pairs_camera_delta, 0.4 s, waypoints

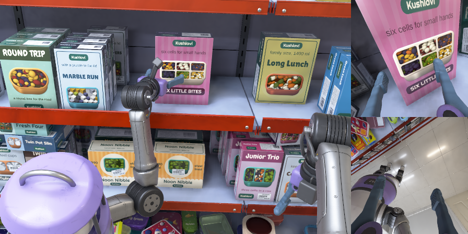R 260 213 686, -3 88 48, 69 36 -62, 100. L -35 -135 1145, 35 -38 85, 93 19 -30, 100. Camera 1944, 3 -88 -47

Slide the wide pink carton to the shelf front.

R: position x=+0 y=+0 z=-1 | L: position x=+21 y=+0 z=+1 rotation rx=-1.0 ry=+2.5 rz=+1.7
